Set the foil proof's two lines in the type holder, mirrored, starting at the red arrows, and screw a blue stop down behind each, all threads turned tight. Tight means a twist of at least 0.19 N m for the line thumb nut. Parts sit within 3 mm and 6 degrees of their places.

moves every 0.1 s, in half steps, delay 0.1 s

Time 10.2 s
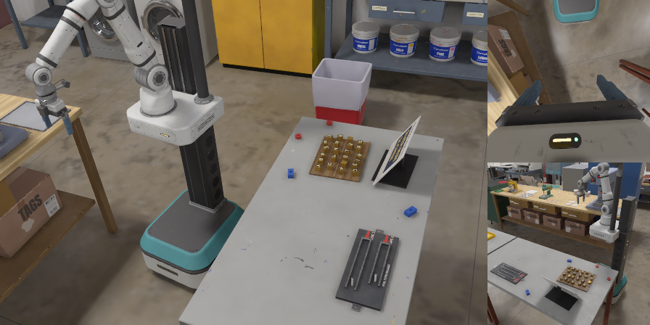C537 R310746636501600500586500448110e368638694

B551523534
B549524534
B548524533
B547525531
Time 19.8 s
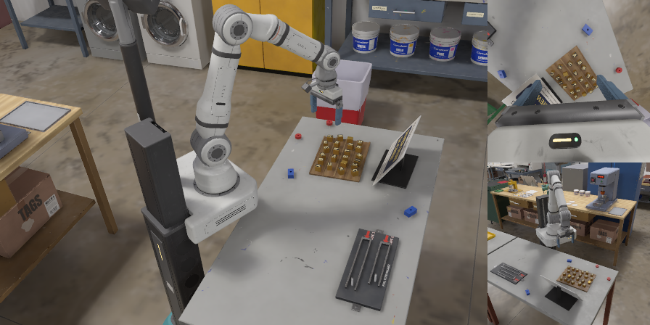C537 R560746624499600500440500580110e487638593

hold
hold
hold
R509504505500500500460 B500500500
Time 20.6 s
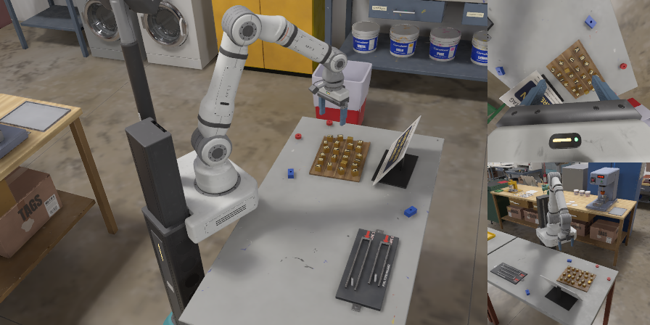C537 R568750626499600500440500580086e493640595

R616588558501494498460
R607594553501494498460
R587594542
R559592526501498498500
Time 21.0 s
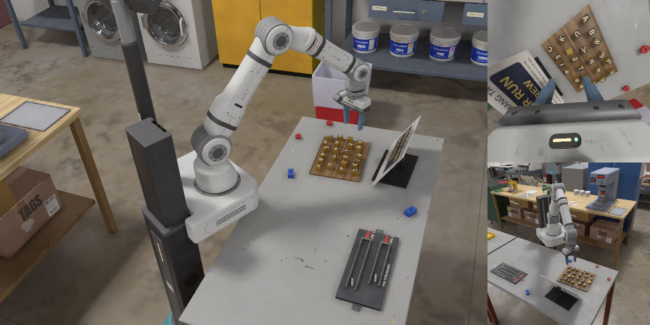C537 R590768637499600500437499577050e516655606

R537592515
R519582506
R506566502
R500540500
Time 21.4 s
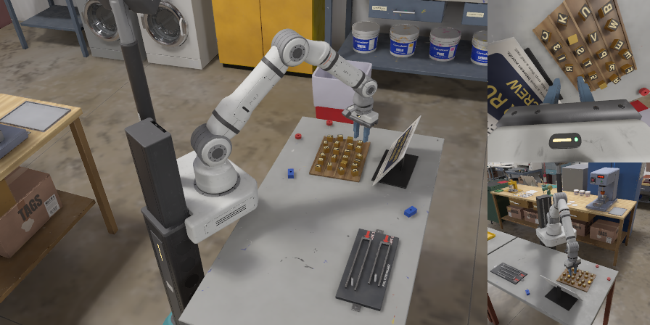C537 R597786640499600500436500577033e529668611

R498522499
hold
hold
hold
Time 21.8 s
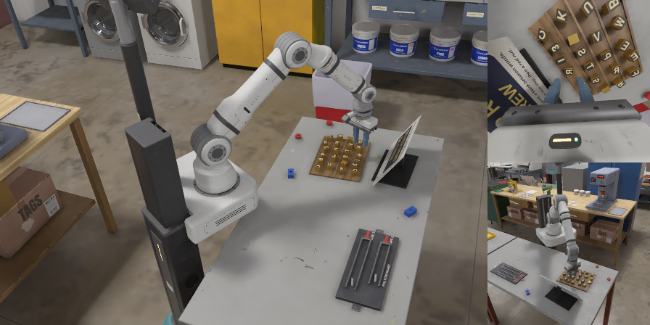C537 R596791640500600500436500577033e531671612

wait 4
R500506500500504500495
R501516503500508500500
R501530503
R502542501
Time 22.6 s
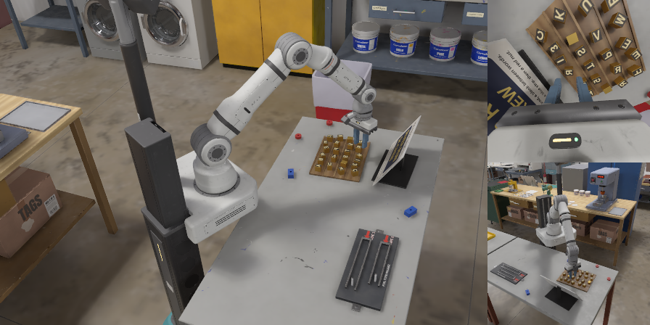C537 R596793640500600500439500579028e531672612

R500550500
R500550500
R500542500
R500532500501502498500
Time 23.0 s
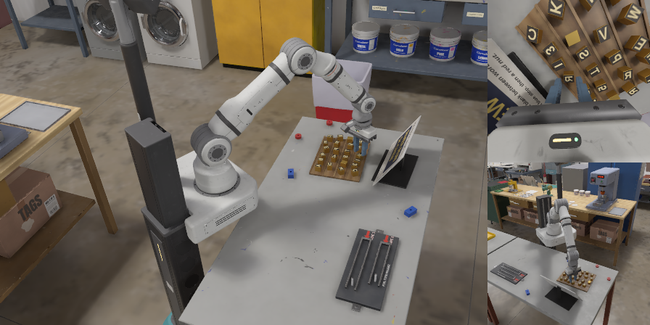C537 R596803640500600500439500579028e535677614

R500520500
R500510500500500500500
hold
hold
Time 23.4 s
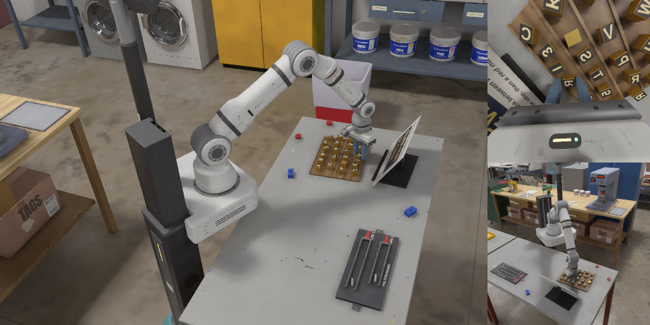C537 R597807640500600500439500580028e537680615

hold
R500500500500500500484
hold
hold
hold
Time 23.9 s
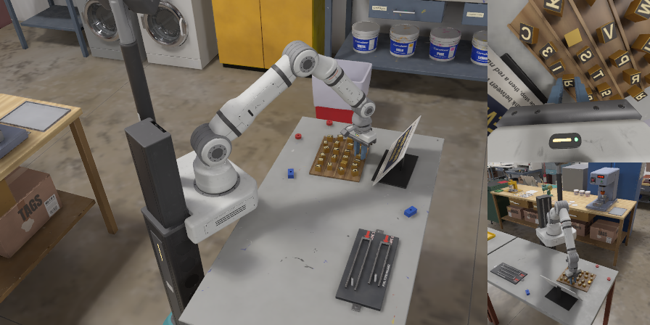C537 R597807640500600500439500580021e537681615

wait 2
R498492499
R498482499
R499458496500502500500
R498436487500508500500
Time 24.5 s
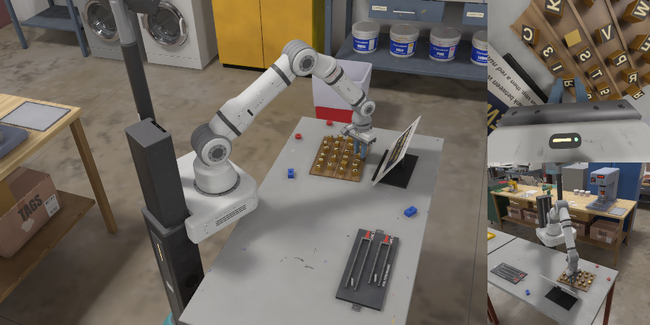C537 R596804640500600500439500580021e536679615

R494426462500526500500
R489430433500544500500
R486450403500564500500
R482470382500578500500
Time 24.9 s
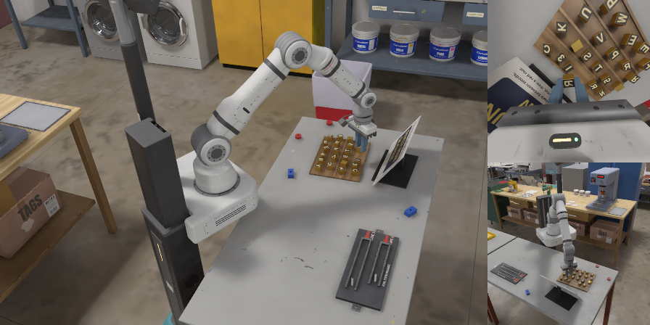C537 R595790631500600500459500591021e531670609

R480488371500586500500
R481496369500588500500
R481500369499588502500
R481500369499586502500
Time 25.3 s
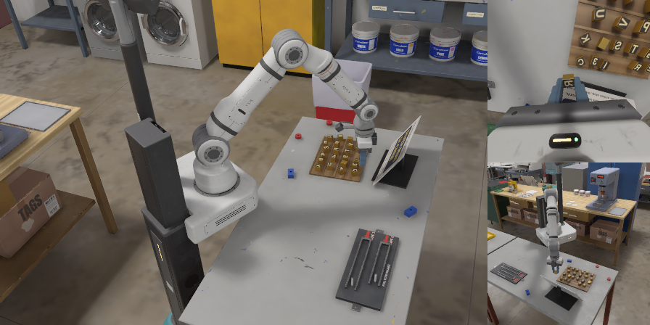C537 R591788604501600500519500598021e527662595

R481500369500586500500
R481500369498588499500
R481500369498588499500
R481498369500588500500
